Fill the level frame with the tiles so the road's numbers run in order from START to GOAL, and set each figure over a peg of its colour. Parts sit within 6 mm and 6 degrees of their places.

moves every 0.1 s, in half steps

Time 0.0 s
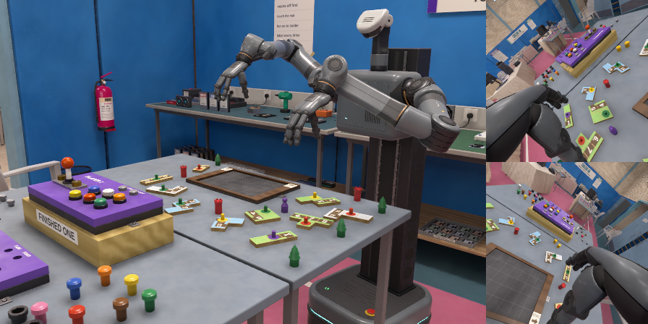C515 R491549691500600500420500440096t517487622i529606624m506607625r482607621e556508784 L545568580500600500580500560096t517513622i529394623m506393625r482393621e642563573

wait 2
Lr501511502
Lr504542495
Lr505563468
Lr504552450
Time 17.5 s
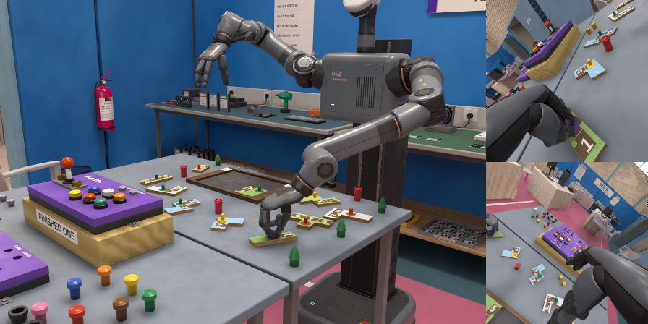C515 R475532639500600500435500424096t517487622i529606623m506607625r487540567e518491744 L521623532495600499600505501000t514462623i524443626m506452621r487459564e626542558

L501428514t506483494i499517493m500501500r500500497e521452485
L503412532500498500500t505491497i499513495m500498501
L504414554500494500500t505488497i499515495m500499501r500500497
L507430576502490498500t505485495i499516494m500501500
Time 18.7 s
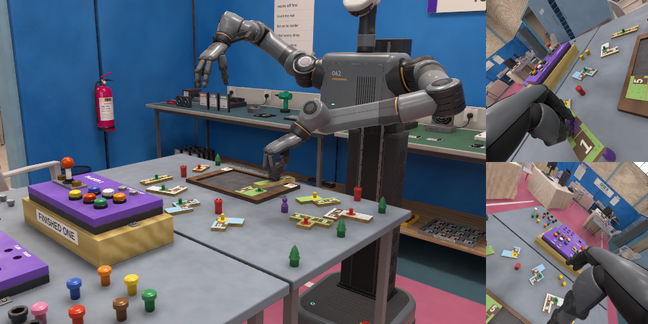C515 R475532639500600500435500424096t517487622i529606623m506607625r487540567e518491744 L524597584495600500598505521000t514461623i524443626m506453621r486457556e634536555

L508500609502488500500
L508502609502488498500
L507502607502488498500
L507500607502488500500
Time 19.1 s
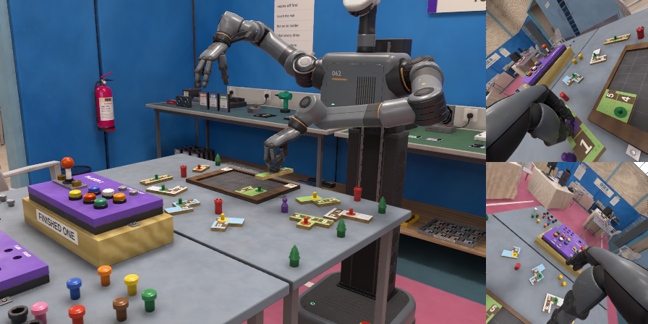C515 R475532639500600500435500424096t517487622i529606623m506607625r487540567e518491744 L526598608496600500595504530000t514461623i524443626m506453621r486457556e624543559

L508500609500488500500e432528536
L508502609500488500500e428524543
L507510607502488500500e431530550
L508524599502490498500t508475490e437536557
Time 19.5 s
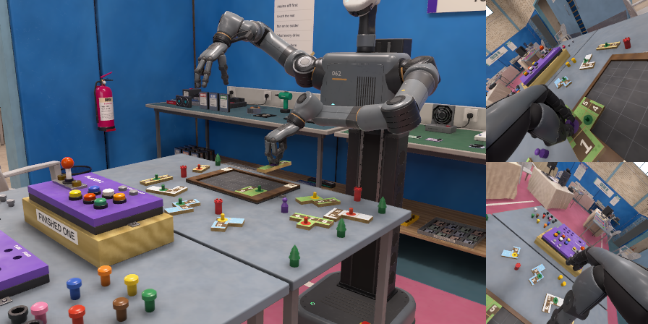C515 R475532639500600500435500424096t517487622i529606623m506607625r487540567e518491744 L528598632495600501592504539000t514461623i524443626m506453621r486457556e609550568

L507552576500492498500e456538551
L505572550500494500500e476538540
L503566524e493530524
L502546508e501518512
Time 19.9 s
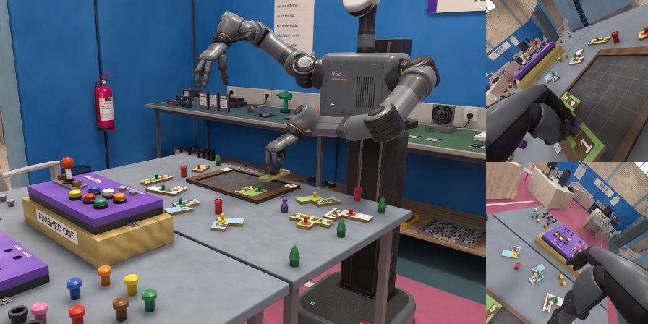C515 R475532639500600500435500424096t517487622i529606623m506607625r487540567e518491744 L529610644496600500590504543000t515461623i524443626m506453621r486457556e602557577

L500524502
Lt508482493i498520492m500502499
Lt507490497i499516494m500498501
Lt507487496i499517494m500500501
